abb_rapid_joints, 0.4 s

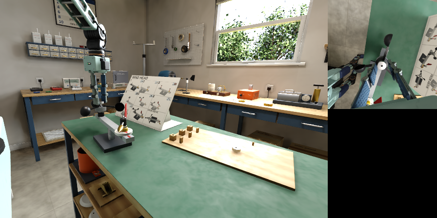R joints -66 45 -25 78 19 62 101, 403 451 167, 0 -1 -100, 89 46 0, 38. Torso joints 456. Base. Camera 122 -257 294, 68 70 -23, 72 -69 2
MoveAbsJ [-66.0,44.6,-24.9,78.1,19.0,61.7,101.1], vmax, fine, tool0;
g_MoveTo 38.4;
Set_torso [455.9];
Set_base [0.0,0.0,0.0];

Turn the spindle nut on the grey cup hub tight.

MoveAbsJ [-59.5,42.9,-14.3,78.0,11.0,60.7,54.1], vmax, fine, tool0;
Set_torso [454.5];
